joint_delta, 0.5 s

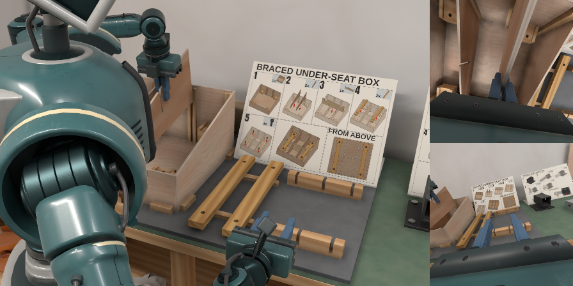R joints 18 52 -62 125 -75 -11 -65, 385 -29 182, 58 82 0, 82 -58 0, 40. L joints 90 120 -84 126 84 -88 61, 234 528 236, 11 16 -98, 82 -57 0, 6. Torso joints 500. Base. Camera 114 -761 723, 18 88 -44, 98 -20 1

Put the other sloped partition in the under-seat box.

R499500501500498501501500 L476448450399548525452494 B500500500
